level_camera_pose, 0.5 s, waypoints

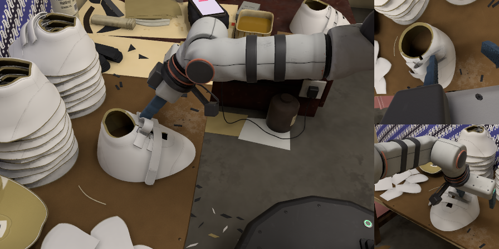R -75 484 504, -54 84 5, 10 0 99, 89. Camera 571, 1 72 70, 100 -1 0
R481621376446584505510500599089

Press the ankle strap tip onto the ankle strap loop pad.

R480623376447585505510500599089
